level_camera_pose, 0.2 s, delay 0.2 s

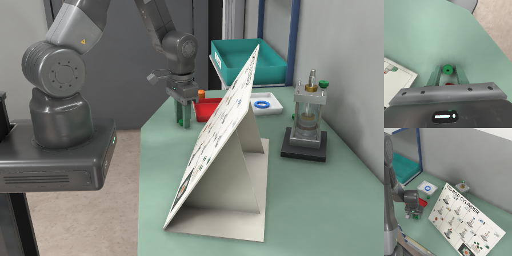R -35 516 1114, 0 100 0, -49 0 87, 36. Base. Camera 531, -1 44 90, 100 2 0
R491629529500600500451500587036 B500500500

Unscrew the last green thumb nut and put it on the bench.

R493620531500600500455500589028
